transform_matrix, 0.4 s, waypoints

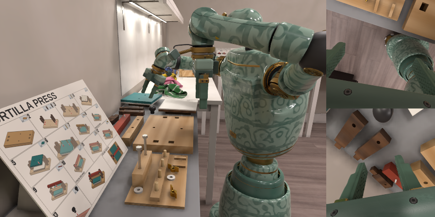R 523 -253 126, 39 -14 -91, -57 74 -36, 47. L 440 285 224, -1 0 -100, -26 -97 0, 110. Base. Camera 692 919 397, -20 -94 -29, -98 21 -1
right matrix: -0.722 -0.574 0.385 0.523 -0.662 0.735 -0.144 -0.253 -0.201 -0.359 -0.911 0.126; gripper: 0.047
left matrix: 0.965 -0.262 -0.009 0.440 -0.262 -0.965 0.000 0.285 -0.009 0.002 -1.000 0.224; gripper: 0.110
base: 0.000 0.000 0.000

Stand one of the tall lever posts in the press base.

right matrix: -0.873 0.002 0.487 0.564 -0.098 0.979 -0.180 -0.273 -0.477 -0.205 -0.855 0.094
left matrix: 0.965 -0.262 -0.009 0.439 -0.262 -0.965 0.000 0.285 -0.009 0.002 -1.000 0.224
